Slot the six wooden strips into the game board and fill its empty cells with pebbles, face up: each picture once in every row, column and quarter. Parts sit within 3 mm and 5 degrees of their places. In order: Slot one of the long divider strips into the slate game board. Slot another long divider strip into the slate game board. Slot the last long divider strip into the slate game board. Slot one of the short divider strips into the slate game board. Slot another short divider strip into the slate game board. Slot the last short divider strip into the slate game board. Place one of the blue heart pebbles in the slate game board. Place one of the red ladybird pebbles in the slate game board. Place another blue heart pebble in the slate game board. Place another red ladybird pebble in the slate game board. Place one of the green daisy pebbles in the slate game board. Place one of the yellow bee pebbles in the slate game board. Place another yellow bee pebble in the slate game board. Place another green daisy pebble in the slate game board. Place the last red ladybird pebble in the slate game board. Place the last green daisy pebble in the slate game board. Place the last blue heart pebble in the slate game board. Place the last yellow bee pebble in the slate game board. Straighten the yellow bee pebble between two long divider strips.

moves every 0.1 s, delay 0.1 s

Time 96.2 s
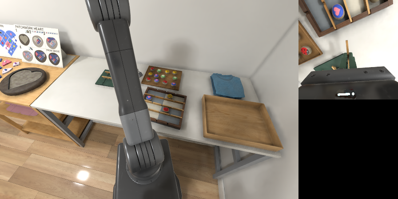C550 R473658406500600500439500421005e475527348

R530499473500519500500
R531500473499519500500
R531500473499519500500
R531499473500519499500
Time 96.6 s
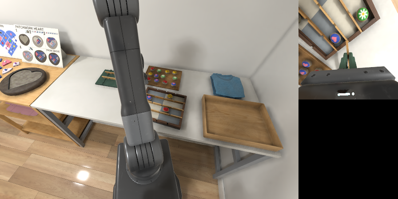C550 R488658393499600500417499444005e483522342

R530499473500519499500
R530499472500519500500
R530500473500519500500
R530499473500519499500
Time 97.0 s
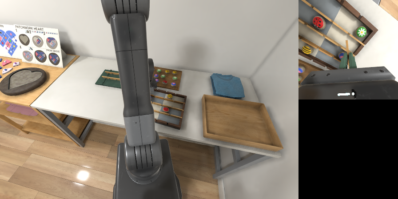C550 R501658382499600500405500470005e490519337

R530499473500519499500
R531500473500519500500
R531500473500519500500
R530500473500519500500
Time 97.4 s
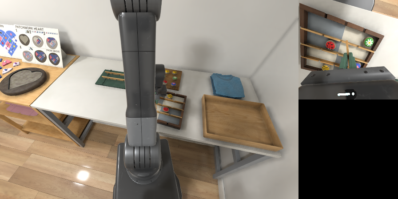C550 R514658371499600500400500498005e497516333

R530500473500519499500
R530502473499519499500
R529505474499517500500
R525510478500513500500
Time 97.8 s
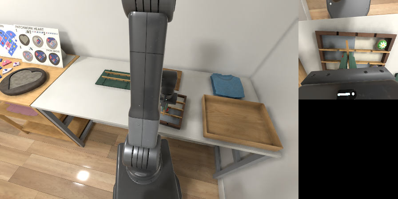C550 R525658361500600500403500523005e502515330

R519513483500507499500
R510510491500503499500
R503505497
R500502499
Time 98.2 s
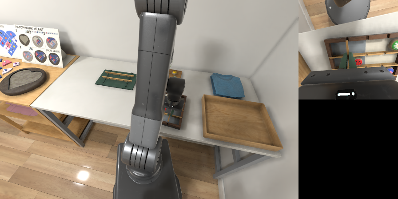C550 R532663355500600500405500532005e508518333

hold
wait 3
R498500500
hold
hold
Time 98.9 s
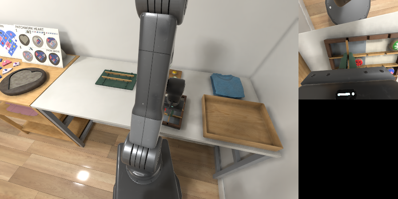C550 R532663355500600500405500532005e508518334

hold
R499506499
R499512499
R500512500
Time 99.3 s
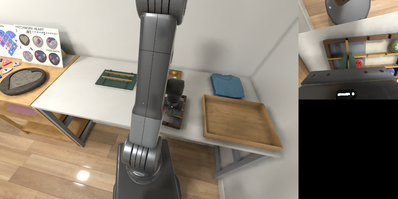C550 R531666355500600500405500532005e509519337

R500510500
R500509499
R500508499
hold
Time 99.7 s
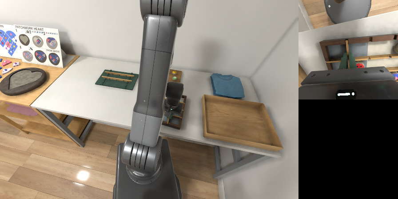C550 R532670355500600501405500532005e510522341

hold
R499502500
hold
R499501500
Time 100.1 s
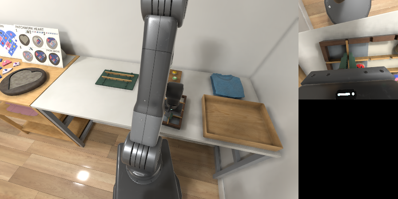C550 R531670355500600500405500532005e511522342

R499496500
R500490500
R500490499
R500494499
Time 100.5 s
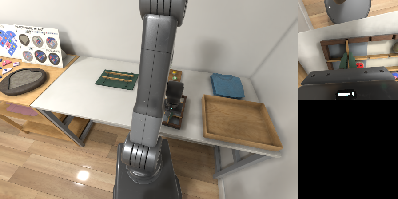C550 R532667355500600500405500532005e510520338

hold
hold
hold
R499502500
R499504500
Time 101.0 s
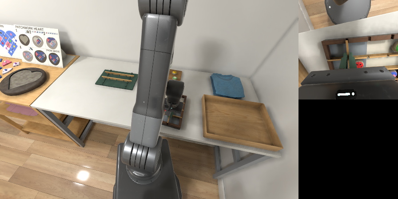C550 R531667355500600500405500532005e510520338

R500505500
R500504500
R500504500
R499504500
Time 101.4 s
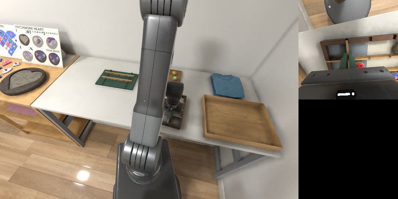C550 R532669355500600500405500532005e510521340

R500505500
R500504500
R500504499
hold
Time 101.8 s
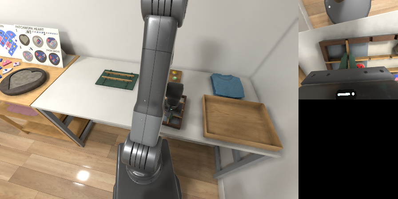C550 R532670355500600500405500532005e511522342

hold
R500497499
R500491499
R500490500
R499493500
hold
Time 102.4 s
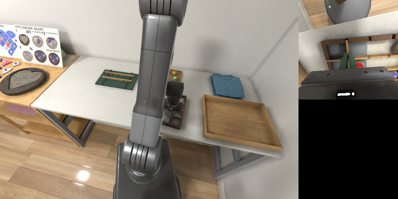C550 R532667355500600500405500532005e510520339

hold
hold
R500502499
R500504499
R500504499
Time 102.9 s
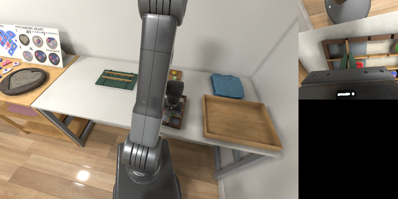C550 R531667355500600500405500532005e510520338

R500504499
R500504500
R500505500
R499505500
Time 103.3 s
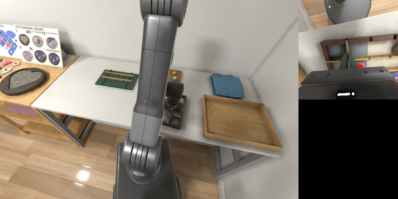C550 R532669355500600500405500532005e511522341

R499504500
hold
R499504499
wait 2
R499502499500500500515
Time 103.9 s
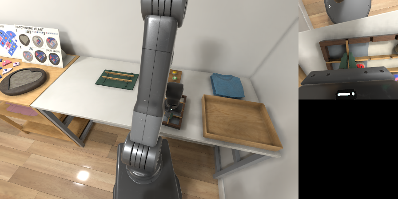C550 R532670355500600500405500532005e511522342

R499501499
R499500499
hold
hold
R500500500
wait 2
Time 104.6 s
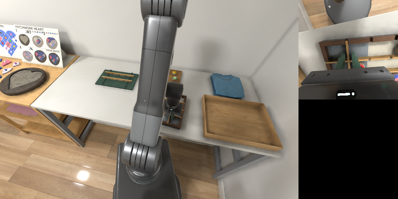C550 R532670355500600500405500532020e511522342

hold
R500492499
R498483500500501500500
R490472507500505500500
R480467515500510500500
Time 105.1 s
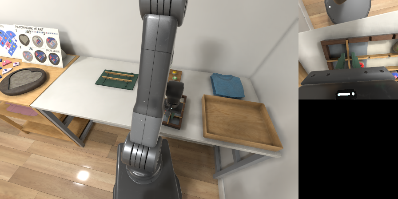C550 R531667355500600500405500533020e509520338

R469473524500514500500
R461484531500516500500
R457493535500516500500
R456498535500516501500
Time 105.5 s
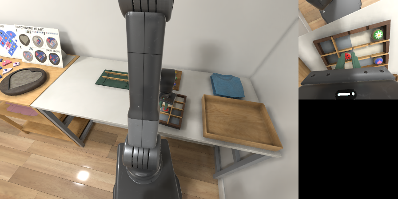C550 R520656365501600500413500550020e499515329

R456500535500516501500
R457500536500516501500
R456501536500517501500
R456501535500517500500
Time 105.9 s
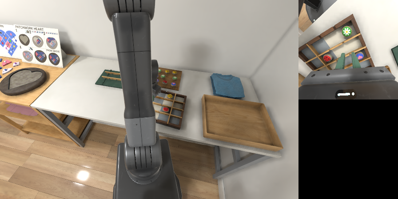C550 R499655382500600500430501571020e488518336

R456500535501516500500
R456500535501516501500
R457500535500516501500
R457500536500516501500
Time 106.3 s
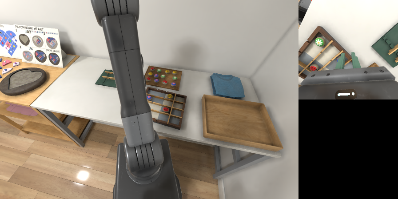C550 R482655395501600500446501584020e481522341

R456500535501516500500
R456500535501516500500
R457500535501516501500
R458499535500517501500
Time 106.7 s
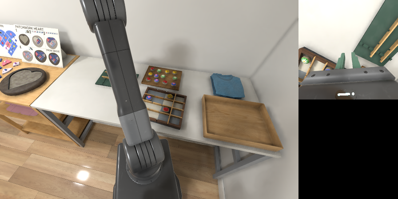C550 R461655413501600500471500596020e469531351

R457499534500517501500
R457500534501516500500
R457500534501516500500
R457500535501516501500
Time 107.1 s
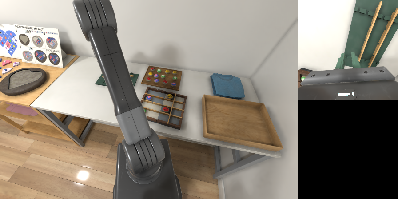C550 R443656428501600500495500600020e459541358

R457502535500516501500
R459506533500515500500
R468511526501511500500
R479514518501506501500
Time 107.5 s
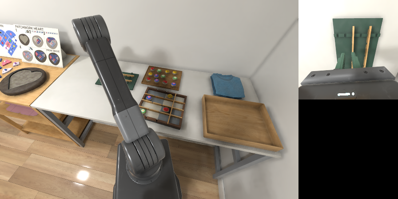C550 R425658442501600499518501598020e450556366

R490511508
R497506502
hold
R501500499500500500500
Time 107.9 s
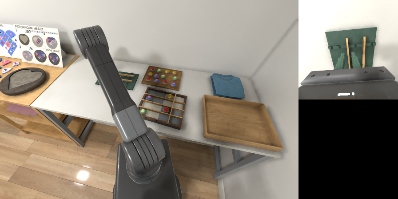C550 R420662446500600500522500598020e448560368

hold
hold
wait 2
R502498499
R503498499
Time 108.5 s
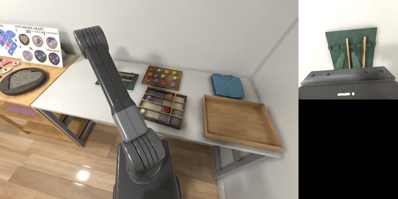C550 R420662446500600500522500598020e448560368

hold
hold
hold
R500507499
R499516499
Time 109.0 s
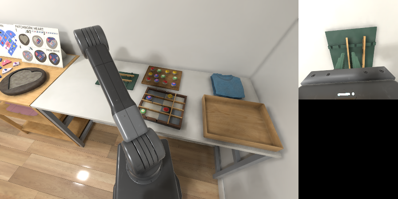C550 R421662446500600500522500598020e448560368

R499518499
R500514499
R501510499
R502506499
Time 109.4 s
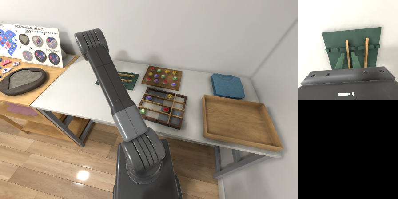C550 R420669446500600499522500598020e447564370

R501502499
R501500499
hold
R501499499500500500480
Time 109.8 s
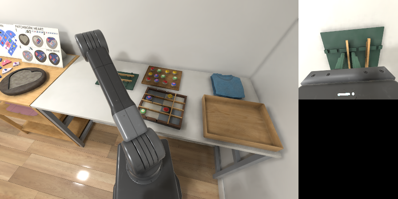C550 R420671446500600499522500598020e447565370

hold
hold
hold
hold
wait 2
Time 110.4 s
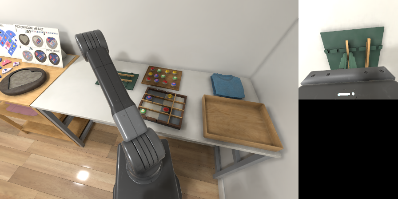C550 R420671446500600499522500598005e447565370

hold
R501491500
R502483498
R510473491501496500500
R519470483500492500500
R530474474500487500500
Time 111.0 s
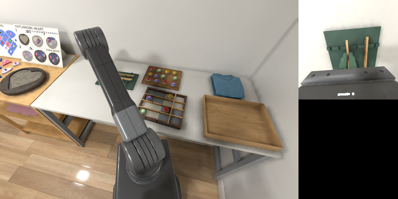C550 R423663443500600500518500598005e450556366

R538485467500484500500
R541493463500482500500
R542497463499482500500
R542499462499482500500
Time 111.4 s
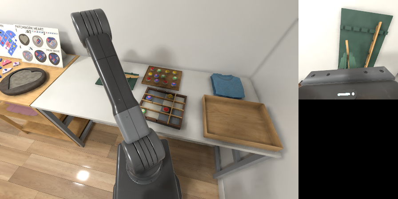C550 R438657430500600501494499600005e459540358

R542499462500482500500
R542499463500482499500
R542499463499482499500
R542499463499482500500
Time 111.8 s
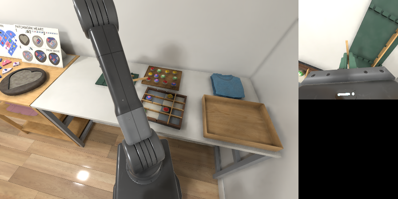C550 R454657416500600501470499596005e466533352

R542499462500482500500
R542499462500482499500
R542500463500481499500
R541500463500482500500
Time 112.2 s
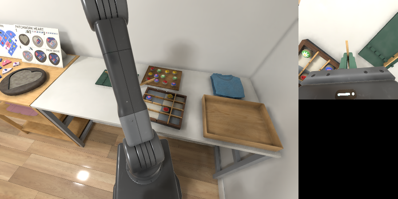C550 R472657400500600500446500584005e475525344

R541499463500482500500
R541499463500482499500
R542499463499482499500
R542500463499482500500
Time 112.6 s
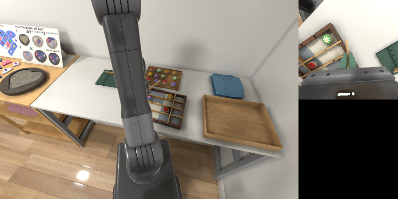C550 R491657383500600500423500564005e486518336

R541500463500482500500
R541502463500482499500
R539506464500482499500
R531511472500487499500
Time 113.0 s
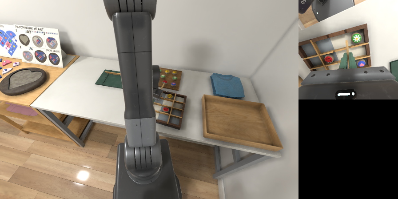C550 R509658367499600500409499541005e495515331

R521514481500494499500
R511511491499498499500
R503506497
R500502500
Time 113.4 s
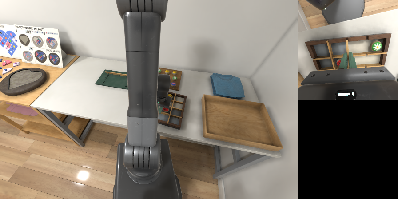C550 R516663360500600500405500533005e498517334

hold
hold
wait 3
R498500500
hold
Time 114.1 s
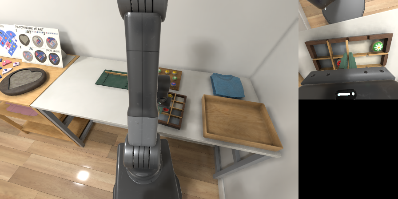C550 R516663361500600500405500533005e498517335

hold
R500500499
hold
R500501499
R500506499
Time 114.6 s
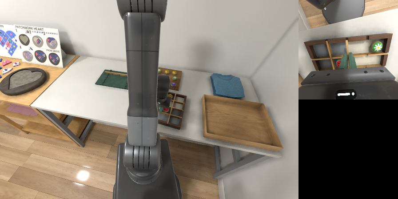C550 R516663361500600500405500533005e498518335

R500511500
R500511500501499500500
R500509500
R500508499
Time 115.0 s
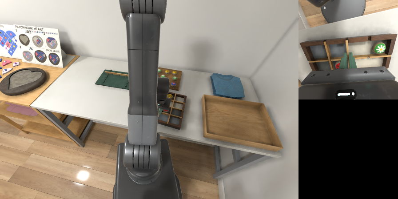C550 R516668361500600500405500532005e498521341

R500508499
R500505499
hold
hold
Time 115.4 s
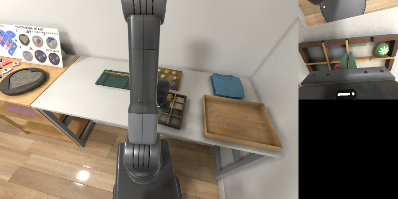C550 R516670361500600501405500532005e499522344

R499500500500500500515
hold
hold
R500500499
hold
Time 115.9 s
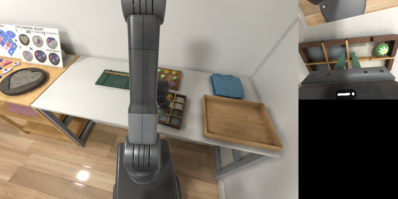C550 R516670361500600500405500532020e499522344

hold
R500492499
R499483501500501500500
R492473508500506500500
R484468517500511500500
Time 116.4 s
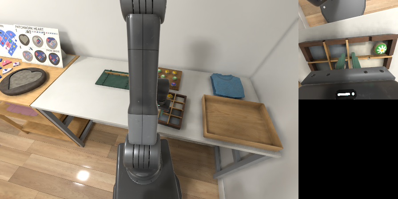C550 R516666361500600500406500533020e497518336

R475473528500515500500
R468483537500517500500
R464493542499518501500
R463498542500518501500
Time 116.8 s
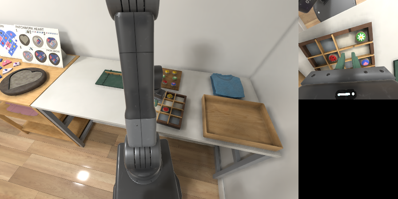C550 R504656375501600500416500554020e491516333

R463500542500518500500
R463500541500518500500
R464500541501518501500
R464499541501517501500
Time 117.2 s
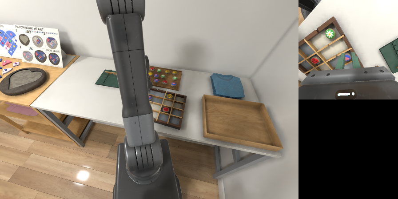C550 R489656392501600499433501574020e483522341

R464499542501517500500
R463500542500518500500
R463500541500518501500
R464499541501518501500
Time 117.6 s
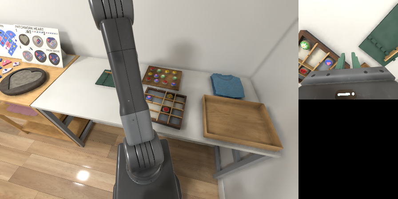C550 R475656408501600499452501588020e477527348

R464499541501518500500
R464499541501518500500
R464500541501517501500
R464499541501517501500
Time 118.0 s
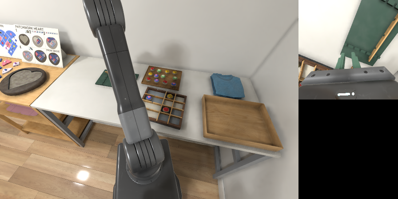C550 R459656426501600500477501597020e469536357

R464500541500518500500
R464500541500518500500
R464503541501518500500
R466505539501517501500
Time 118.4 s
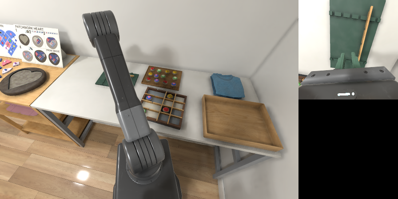C550 R444656444501600499503501600020e460549367

R473510531501512501500
R482514521501506500500
R492511511
R498505503
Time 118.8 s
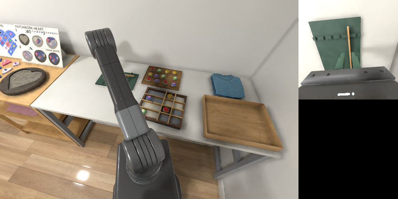C550 R431661458501600500522500598020e453568375

R501500500500500501500
R501500499
hold
hold
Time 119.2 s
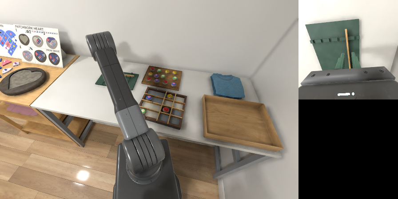C550 R431662459500600500522500598020e453568376

hold
hold
R502498499
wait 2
R501499498
